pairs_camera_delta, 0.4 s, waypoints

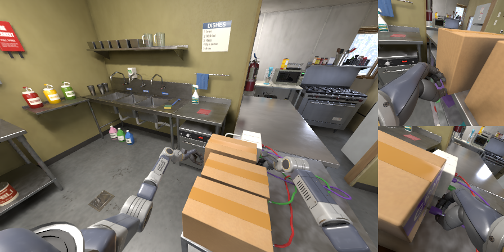R 406 248 727, -27 73 63, 43 -49 76, 12, tips 15 33 123, 26 61 125, 6 58 124, -10 43 56, -22 42 51. L 76 232 806, 70 69 18, -41 59 -69, 12, tips 15 -35 124, 25 -66 127, 6 -59 125, -10 -40 66, -22 -39 59. Base. Camera 638, 0 -87 -49

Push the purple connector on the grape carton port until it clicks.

R: position x=-10 y=+2 z=-1 rotation rx=-0.9 ry=-0.4 rz=+0.0 grip=-12 thumb thumb_x=+7 thumb_y=+44 thumb_z=-27 index index_x=-6 index_y=-26 index_z=-12 middle middle_x=-1 middle_y=-20 middle_z=-12 ring ring_x=+0 ring_y=+0 ring_z=+0 little little_x=+0 little_y=+0 little_z=+0 | L: position x=+14 y=+3 z=-5 rotation rx=-0.1 ry=+0.2 rz=+0.2 grip=-5 thumb thumb_x=+0 thumb_y=+0 thumb_z=+0 index index_x=-2 index_y=+10 index_z=-2 middle middle_x=+0 middle_y=+0 middle_z=+0 ring ring_x=+0 ring_y=+0 ring_z=+0 little little_x=+0 little_y=+0 little_z=+0 | base forward=+0 left=+0 turn_left=+0.0
